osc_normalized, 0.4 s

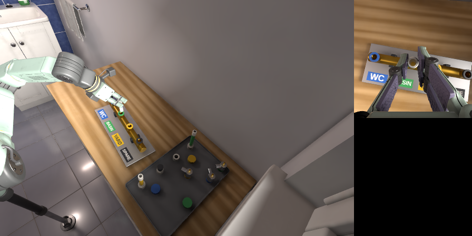R 635 109 171, 53 7 -84, 14 -99 1, 16. Base. Camera 460 -422 688, 46 47 -75, 78 -62 10

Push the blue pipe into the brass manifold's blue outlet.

[-0.165, 0.487, -0.067, 0.005, 0.001, 0.216, 0.98, 0.000, 0.000, 0.000]
